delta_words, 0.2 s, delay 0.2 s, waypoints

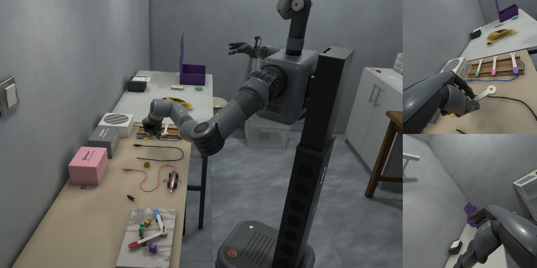R 188 432 1853, -96 25 13, 11 -10 99, 96, tips 17 -13 122, 29 106 123, 6 107 125, -18 107 121. L -173 722 1344, 9 99 10, 61 3 -79, 0, tips 25 -37 125, 25 -61 125, 6 -36 73, -12 -33 68. Camera 818, 2 46 89, 100 -5 0

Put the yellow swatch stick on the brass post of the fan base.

R down 1 away 1 tipaway 0 L left 30 near 110 cw 23t501492498i500505498m500500501r500500501
